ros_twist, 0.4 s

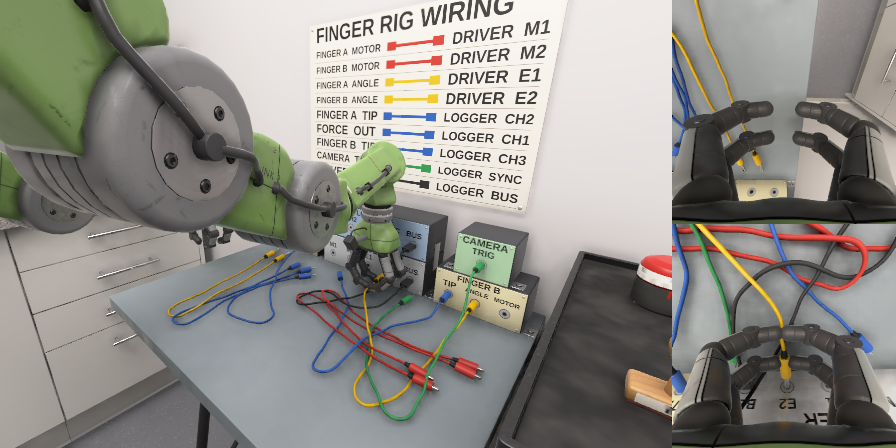R 617 -60 19, 0 0 -100, 1 100 0, 0, tips 18 -8 131, 18 4 131, -18 11 129, -18 -10 129. L 465 311 60, 0 0 -100, 1 100 0, 21, tips 18 18 131, 18 -19 130, -18 -18 131, -18 18 131. Base. Camera 86 -402 370, 73 61 -32, 65 -76 1

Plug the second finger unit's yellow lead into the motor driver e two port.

right_twist: {linear: {x: 0.022, y: 0.002, z: 0.004}, angular: {x: 0.00, y: 0.00, z: 0.00}}
right_gripper: {position: 0.000}
right_thumb: {thumb_x: 0.000, thumb_y: 0.000, thumb_z: 0.000}
right_index: {index_x: 0.000, index_y: 0.000, index_z: 0.000}
right_middle: {middle_x: 0.000, middle_y: 0.000, middle_z: 0.000}
right_ring: {ring_x: 0.000, ring_y: 0.000, ring_z: 0.000}
left_twist: {linear: {x: -0.001, y: 0.000, z: 0.000}, angular: {x: 0.00, y: 0.00, z: 0.00}}
left_gripper: {position: 0.021}
left_thumb: {thumb_x: 0.000, thumb_y: 0.000, thumb_z: 0.000}
left_index: {index_x: 0.000, index_y: 0.000, index_z: 0.000}
left_middle: {middle_x: 0.000, middle_y: 0.000, middle_z: 0.000}
left_ring: {ring_x: 0.000, ring_y: 0.000, ring_z: 0.000}
cmd_vel: {linear: {x: 0.000, y: 0.000}, angular: {z: 0.000}}
